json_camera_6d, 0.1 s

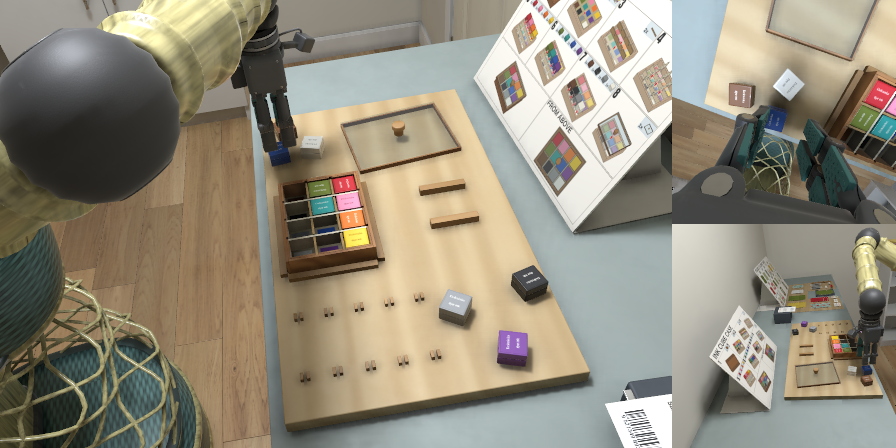R -96 -151 1003, 10 70 71, 24 67 -70, 47. Camera 691, -10 -70 -71
{"arm": {"position": [-0.096, -0.151, 1.003], "rotation": [0.966, -0.239, 0.098, 0.238, 0.672, -0.701], "gripper": 0.047}}

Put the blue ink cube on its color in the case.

{"arm": {"position": [-0.100, -0.151, 1.020], "rotation": [0.961, -0.251, 0.117, 0.260, 0.675, -0.691], "gripper": 0.047}}
